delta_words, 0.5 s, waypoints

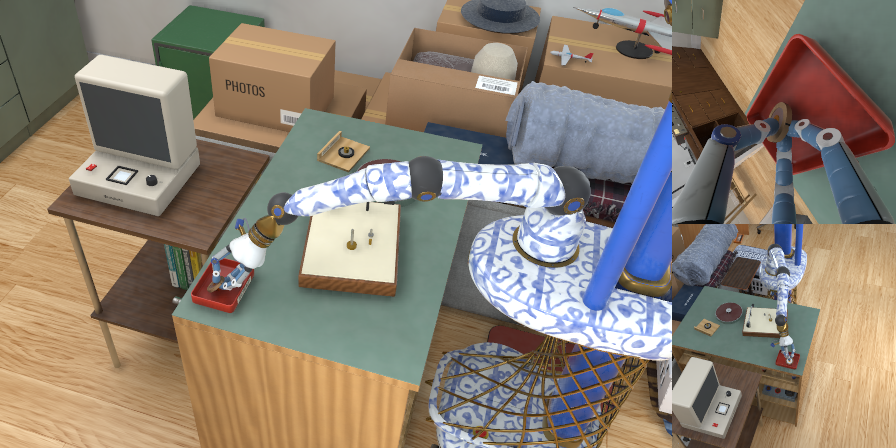R -235 1195 1063, -59 78 -20, 81 56 -19, 4, tips 0 -15 146, 7 4 146, -5 3 146. Base. Camera 2070, 2 68 73, 100 -3 0

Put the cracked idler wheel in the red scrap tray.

R down 2 close 4t500501500i498499499m502499499 B500500500
